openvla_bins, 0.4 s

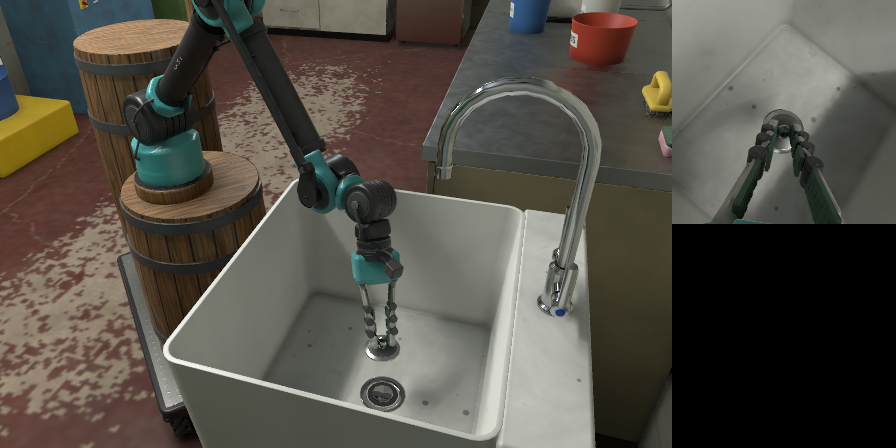R 87 210 1066, 10 98 16, -99 11 -11, 19. Camera 1473, -3 -83 -56

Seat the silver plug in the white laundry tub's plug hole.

129 164 146 128 128 128 0
